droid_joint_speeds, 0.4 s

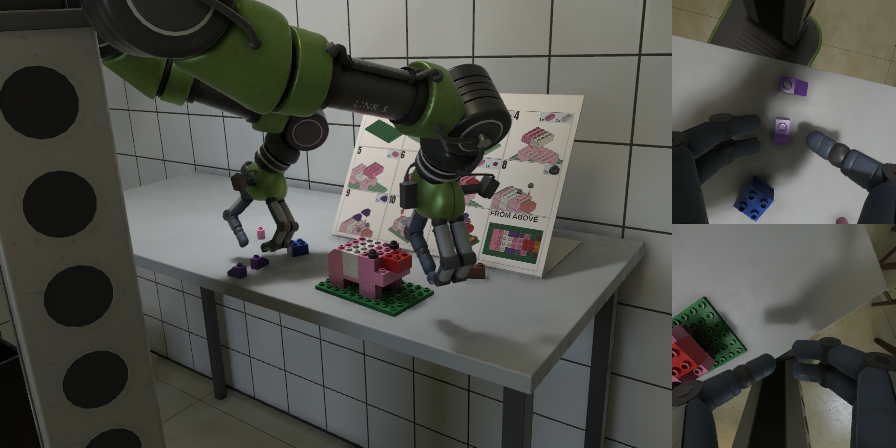R joints 2 -23 98 42 -73 86, 298 -159 817, 0 0 -100, -19 -98 0, 14, tips 0 -16 129, 12 15 130, -12 15 130. L joints -13 -17 83 -22 -105 -55, 209 207 774, -27 -11 -96, -44 90 2, 39, tips 0 28 129, 12 -28 131, -12 -28 131. Torso joints 786. Base. Camera -187 -724 1138, 49 81 -31, 85 -53 -6

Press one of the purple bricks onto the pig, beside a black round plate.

[0.00, 0.00, 0.00, 0.00, 0.00, 0.00, 0.89, 0.000, 0.000, 0.000, 0.000, 0.000, 0.000, 0.000, 0.000, 0.000, 0.00, 0.07, -0.21, 0.01, 0.13, 0.06, 0.81, 0.000, -0.014, 0.000, 0.000, 0.013, 0.000, 0.000, 0.013, 0.000, 0.000, 0.000, 0.000, 0.000]
